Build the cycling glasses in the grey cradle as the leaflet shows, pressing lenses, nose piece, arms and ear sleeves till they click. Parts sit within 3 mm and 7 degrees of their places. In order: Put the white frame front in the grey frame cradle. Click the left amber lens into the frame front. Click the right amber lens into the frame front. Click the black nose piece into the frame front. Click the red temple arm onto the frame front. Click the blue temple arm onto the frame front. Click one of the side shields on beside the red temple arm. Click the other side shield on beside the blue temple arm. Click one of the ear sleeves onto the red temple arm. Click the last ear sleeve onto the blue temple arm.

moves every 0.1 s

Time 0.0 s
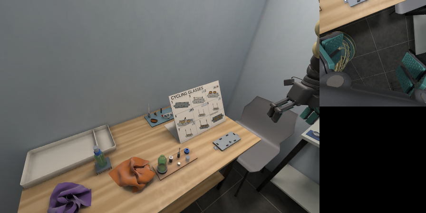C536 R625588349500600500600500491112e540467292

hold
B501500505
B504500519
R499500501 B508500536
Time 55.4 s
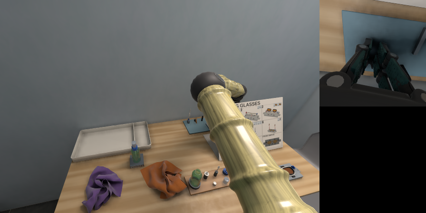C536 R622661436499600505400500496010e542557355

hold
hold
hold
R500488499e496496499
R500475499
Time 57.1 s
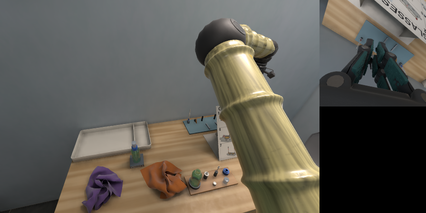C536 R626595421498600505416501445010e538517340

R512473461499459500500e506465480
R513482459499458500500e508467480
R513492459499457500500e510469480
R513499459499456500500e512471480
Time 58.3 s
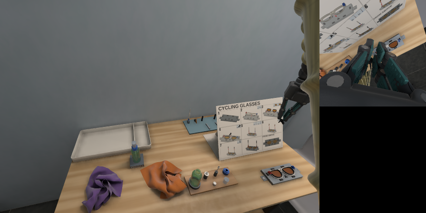C536 R643601368497600496583501444010e560480313

R512537465500462499500
R510541468500466500500
R508545473500471500500e539502493
R507547478500476500500e537507499
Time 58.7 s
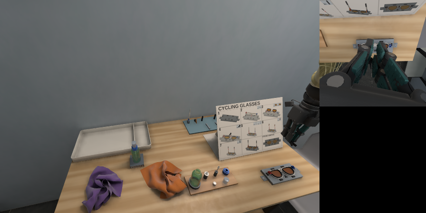C536 R648619354499600495600501493010e578478307

R506549482500480499500e537513504
R504551486500485499500e535518508
R503552490500490500500e533523513
R502550493500493500500e529525515
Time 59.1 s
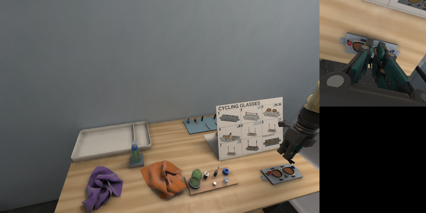C536 R650642347500600494599500517010e594485310

R500540496501496500500e522522513
R499528498e515516510
R499513499e508508505
Re502502501
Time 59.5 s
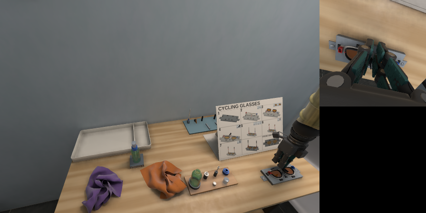C536 R650655346501600495598500520010e601493315

hold
hold
hold
R500503501
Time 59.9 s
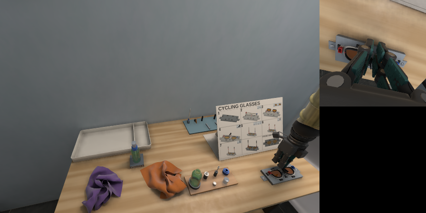C536 R650655346501600495598500520010e601493315

R500506501
R499506501
R499505500
R499506499
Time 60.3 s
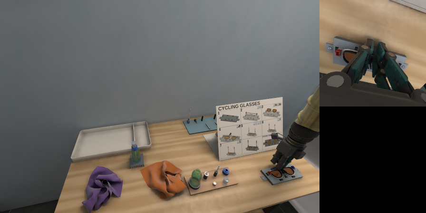C536 R650658347501600495598500520010e602495316

R500508499
R500509500
R500511500501500500500
R500511500
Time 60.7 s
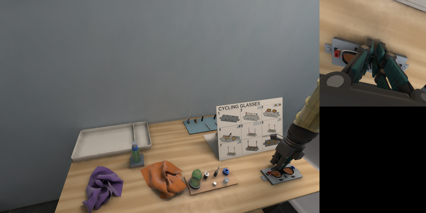C536 R651659347502600495598500520010e602496318

hold
R500506500
R500501500501500501500
R500498500
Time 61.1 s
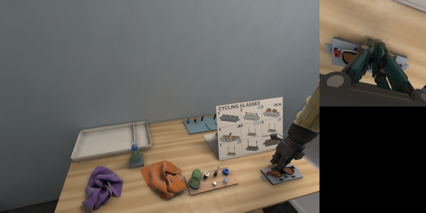C536 R650659347501600495598500520009e602496317

R500496500
hold
hold
hold
R500501499
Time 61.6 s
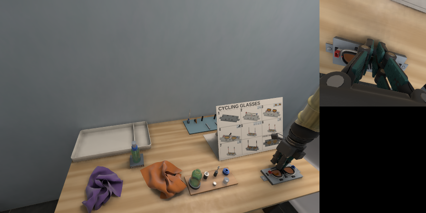C536 R650658347501600495598500520009e602495316

R500501499
hold
R499500500
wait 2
R500500500500500500510
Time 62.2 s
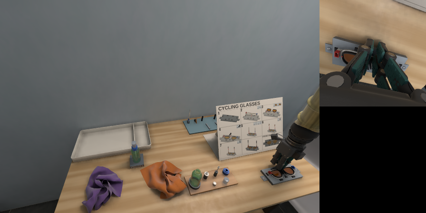C536 R650659346501600495598500520009e603495316

hold
hold
hold
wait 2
R499487500
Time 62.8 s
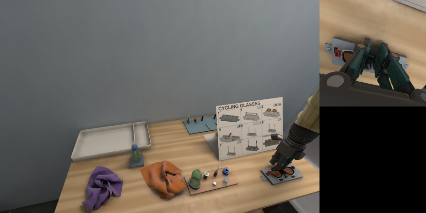C536 R650659346501600495598500520020e603495316

R499474500
R498460501
R498451503
R498447505e471472482
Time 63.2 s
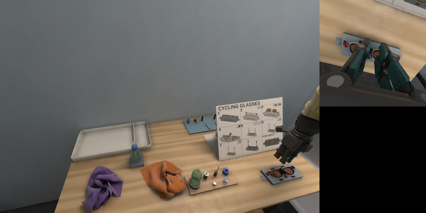C536 R650643347501600496598500520020e596485309

R498447508
R497448512500500500500
R497449515
R495451519
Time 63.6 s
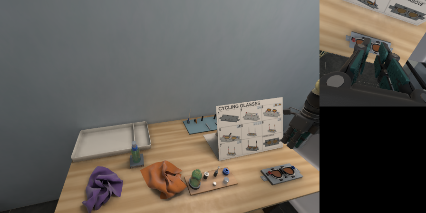C536 R649620352501600496598500520020e584475301

R494453524501500500500e477489491
R493456529e479493496
R492460534501499500500e483496500
R490466539502499501500e488501504
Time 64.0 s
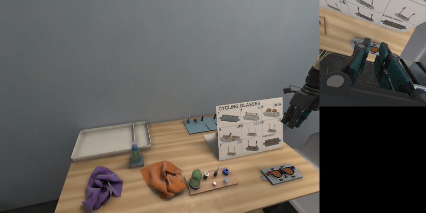C536 R646600364501600498598499521020e575471299

R489471544502500501500
R489478547502500501500
R489483550502500500500
R488489551503500500500
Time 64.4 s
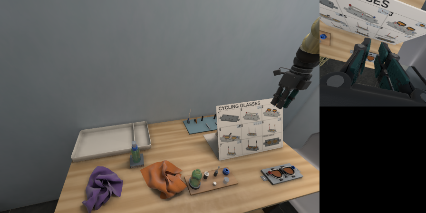C536 R641589385500600500598500521020e572475304

R487494552503500501500e499517523
R487498552503499501500e500520526
R488502552503499500500e501523526
R488506552503500500500e503525526
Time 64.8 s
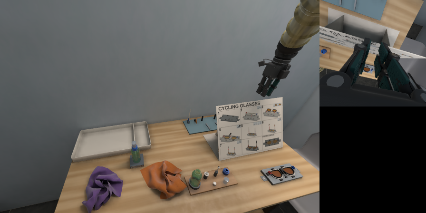C536 R636588407500600503598500522020e571484315

R488509551503500501500e504527527
R488513550503500501500
R489518549503500500500
R490525546503500500500
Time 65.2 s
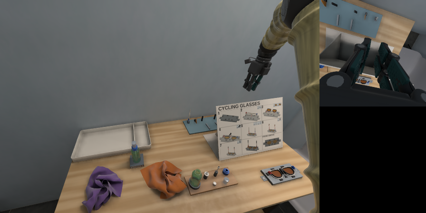C536 R631593429499600506598500522020e573497328

R491532542503500500500
R492540535503500500500
R493545528e504536522
R496548520502500501500e504534519
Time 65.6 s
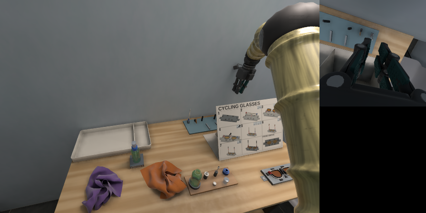C536 R627610445499600508598499522020e575514339

R498549513
R500541506502500500500
R500529501
R500513499
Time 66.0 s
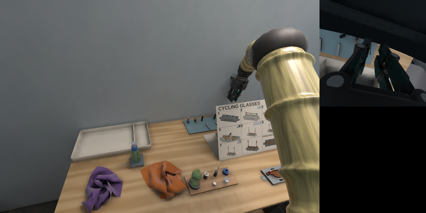C536 R626627449498599510598500522020e577524344

R500504499
hold
hold
hold
R500509499501500500500
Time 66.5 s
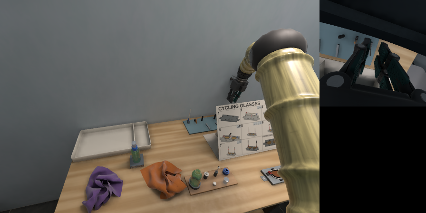C536 R626628449498599511598500522020e577524344

R500519499
R500524499501500501500
R500525500
R500525499501501500500
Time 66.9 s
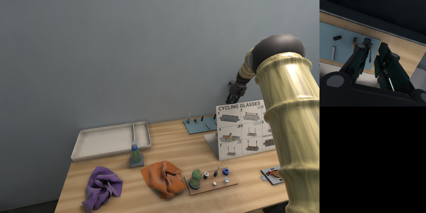C536 R627638449497599512598500522020e579528345

R499525499
R499522500e499513505
R500519500e499512505
R500511500
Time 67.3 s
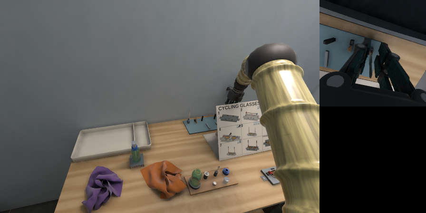C536 R627648449497599512598500521020e579533348

hold
hold
hold
hold
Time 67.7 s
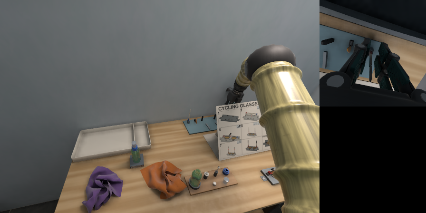C536 R627649449497599512598500521020e579534348

R500500500500500500480
hold
hold
hold
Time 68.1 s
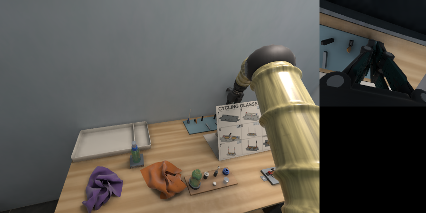C536 R627649449497599512598500521003e579534348

hold
hold
R500491499
R500481499
R499473500
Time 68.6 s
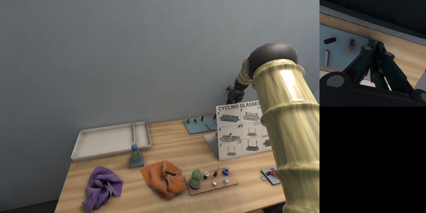C536 R627645449497599512598500521003e579532347

R499470499
R499461498
R500452497
R500446494e493472487
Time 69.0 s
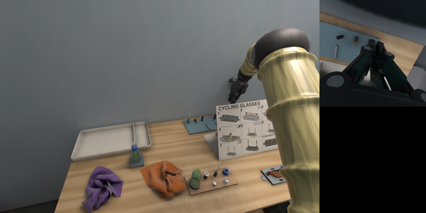C536 R627628448497599513598500521003e578522343

R500446492e492472486
R500447488e493470483
R500449484
R501450479
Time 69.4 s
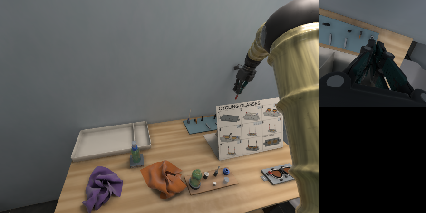C536 R627605443497599513598500521003e575508335

R502452474
R502456469
R502460465e489465472
R502466459
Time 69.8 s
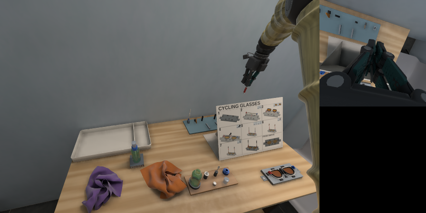C536 R628586430497599513598500521003e571492323

R501472455
R503478450499500499500
R504483448
R503490447e492472465
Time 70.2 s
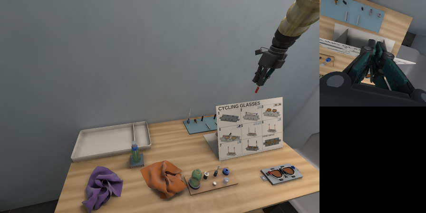C536 R629576409498599513598499521003e568476307

R502495447e492475466
R503499446e493477466
R503503446e495480467
R503508446e497482469
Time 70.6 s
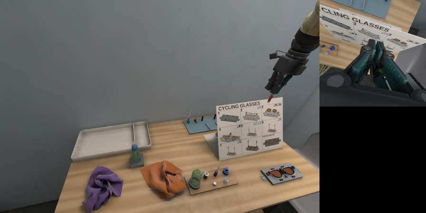C536 R630575386498599513598499521003e565466291

R503513447e499485471
R503519450e502488475
R503525453e504491479
R503531457e508494485
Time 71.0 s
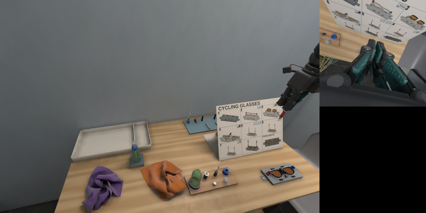C536 R632583364498599513598499521003e567460280

R502536461
R502541466
R502545471500500499500
R501548477
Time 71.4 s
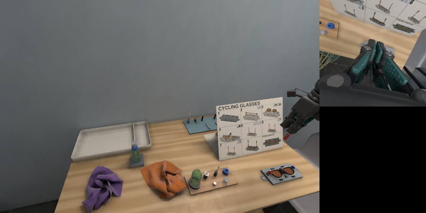C536 R633601348498599513598499521003e575460277

R500550481e526511515
R500551486
R501552489
R501552493
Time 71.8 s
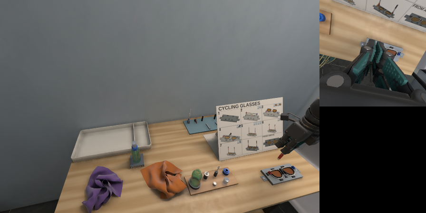C536 R633624341499599513598498521003e589466285

R500550495
R499539497
R499526499
R499513499
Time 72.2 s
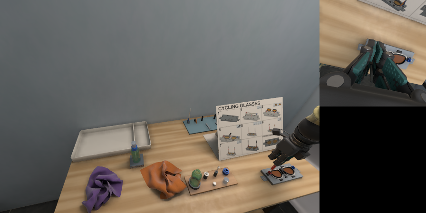C536 R633641340499599512598499521003e601475292

hold
hold
hold
hold
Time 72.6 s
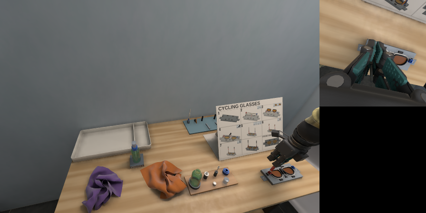C536 R633642340499599513598498521003e603476293

R500502501499500500500
R500505501498500500500
R500506501
R500505500
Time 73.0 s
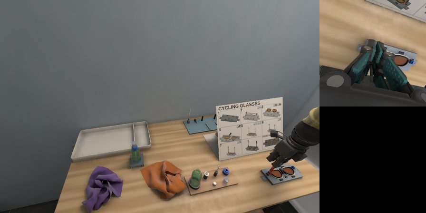C536 R633644340499599511598499521003e602477295

R500505500
R500507500
R500507500
R499508500
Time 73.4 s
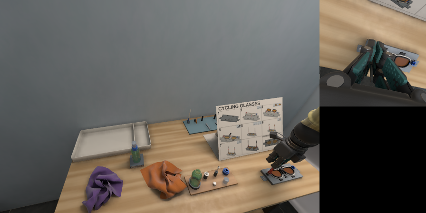C536 R634646340499599511598499521003e603479296

R500511500
R500514500501500501500
hold
hold
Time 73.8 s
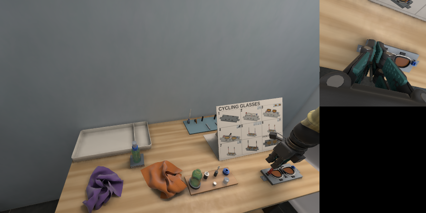C536 R634646341499599511598498521003e604479297

R500509501
R500505501500500501500
R500502500
R500499500
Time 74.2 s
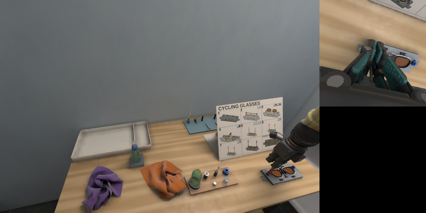C536 R634646340499599510598499521003e603479296

Re499499500
hold
hold
hold
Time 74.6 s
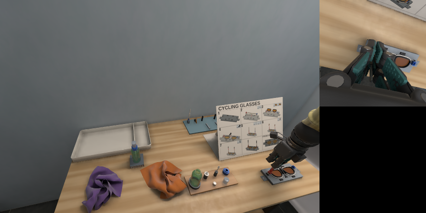C536 R634646340498599511598499521003e602478296

R500493500
R500488500
R499490500
hold
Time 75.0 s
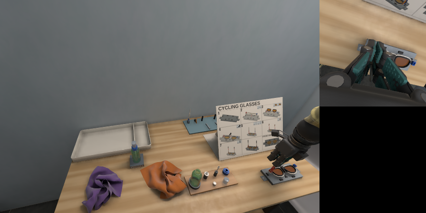C536 R634642340498599511598499521003e601476295

hold
hold
hold
R499499499
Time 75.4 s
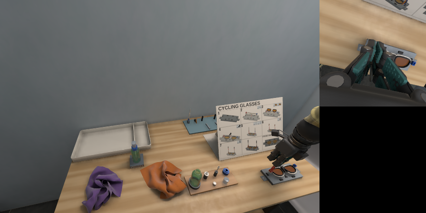C536 R634642340498599511598500521003e601476295

hold
hold
hold
R499493501
R499488501499500499500
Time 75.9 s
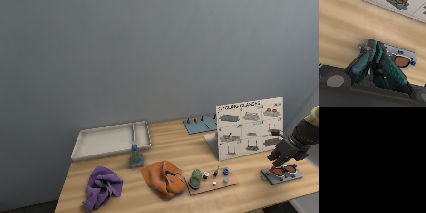C536 R633641340498599511598500521003e600476294

R499491500
R498497501499500500500
hold
R500500500
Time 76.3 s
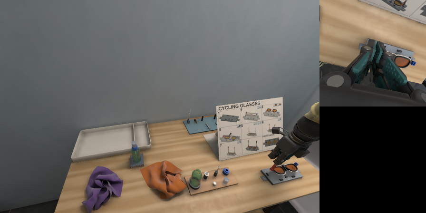C536 R633639341499600510598499521003e596475294

hold
hold
hold
hold
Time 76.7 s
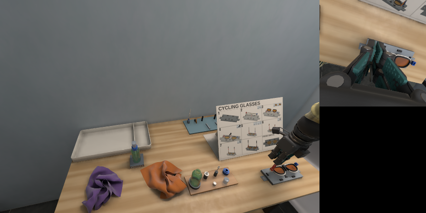C536 R633639341499600510598499521003e597475294

hold
hold
R499494501
R499489501499501499500
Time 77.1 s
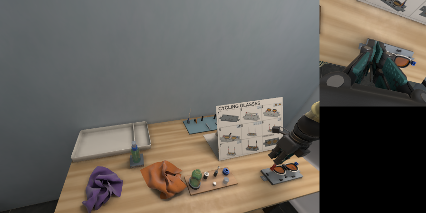C536 R633638341499600510598499521003e596474294

R499491501
hold
hold
hold
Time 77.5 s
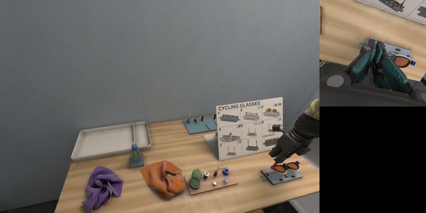C536 R633636341499600509598499520003e593473294

hold
hold
hold
hold
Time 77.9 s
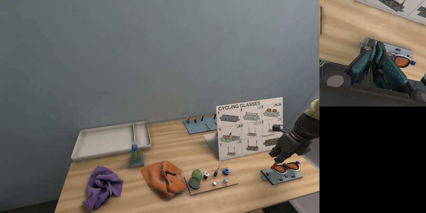C536 R633636341499600509598499520003e593473294

R500494501499500500500
R499489502498501499500
R498491501
hold
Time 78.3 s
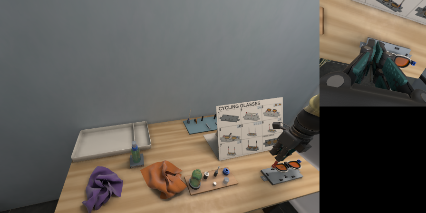C536 R633633341500600507598498519003e589472295

hold
R501500500
hold
hold
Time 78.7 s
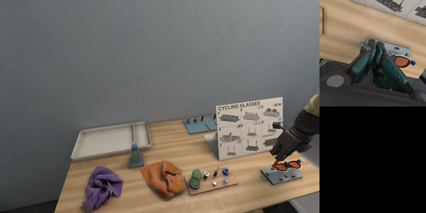C536 R633633342500600507598498519003e589472295

hold
hold
R500502500
R499504500
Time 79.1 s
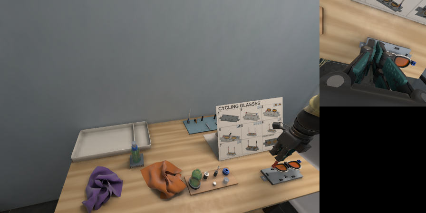C536 R633634342500600507598498519003e589472295

R499505500
R500505500
R500505499
R500506499
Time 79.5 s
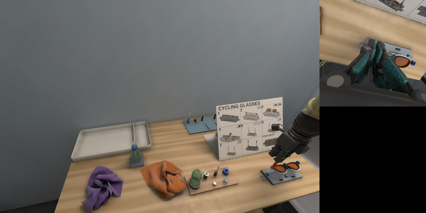C536 R633636341500600507598498519003e590473296

R500507500
R500508500
R499509500501500500500
R499508500
